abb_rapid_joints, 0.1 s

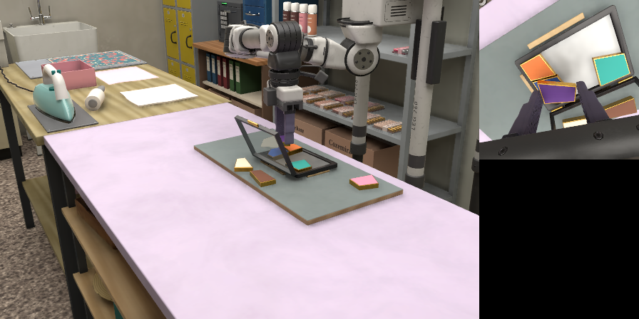R joints 15 99 -79 103 -78 98 -84, 630 296 72, 0 1 -100, 11 99 1, 49. Torso joints 549. Camera 1139 1324 468, -33 -87 -37, -93 37 -3
MoveAbsJ [15.3,99.2,-78.8,102.8,-78.4,98.2,-84.2], vmax, fine, tool0;
g_MoveTo 49.4;
Set_torso [548.8];

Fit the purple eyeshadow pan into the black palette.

MoveAbsJ [10.8,97.8,-79.5,97.4,-80.5,98.1,-102.9], vmax, fine, tool0;
g_MoveTo 47.2;
